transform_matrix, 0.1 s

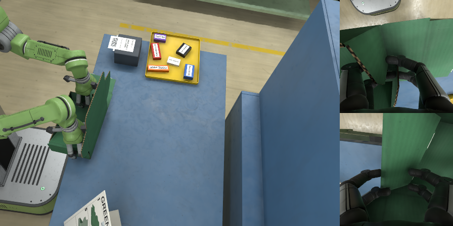R 408 -118 880, 19 -3 -98, -13 99 -5, 49, tips 18 -34 131, 18 31 130, -18 32 131, -18 -20 119. L 389 119 829, 18 -3 -98, 22 98 1, 0, tips 20 -14 127, 18 -28 133, -18 -7 130, -18 9 128. Base. Camera 641 -627 2064, 6 52 -85, 99 11 13
right matrix: -0.973 -0.128 0.192 0.408 -0.136 0.990 -0.029 -0.118 -0.186 -0.054 -0.981 0.880; gripper: 0.049; thumb: 0.018 -0.034 0.131; index: 0.018 0.031 0.130; middle: -0.018 0.032 0.131; ring: -0.018 -0.020 0.119
left matrix: -0.960 0.218 0.178 0.389 0.216 0.976 -0.030 0.119 -0.180 0.009 -0.984 0.829; gripper: 0.000; thumb: 0.020 -0.014 0.127; index: 0.018 -0.028 0.133; middle: -0.018 -0.007 0.130; ring: -0.018 0.009 0.128
base: 0.000 0.000 0.000

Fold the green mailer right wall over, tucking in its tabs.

right matrix: -0.992 -0.037 0.123 0.399 -0.039 0.999 -0.017 -0.121 -0.122 -0.022 -0.992 0.862; gripper: 0.048; thumb: 0.018 -0.032 0.130; index: 0.018 0.032 0.131; ring: -0.018 -0.042 0.135
left matrix: -0.960 0.217 0.176 0.389 0.216 0.976 -0.024 0.118 -0.177 0.016 -0.984 0.825; thumb: 0.019 -0.027 0.112; index: 0.018 -0.002 0.125; middle: -0.018 0.004 0.124; ring: -0.018 -0.001 0.123
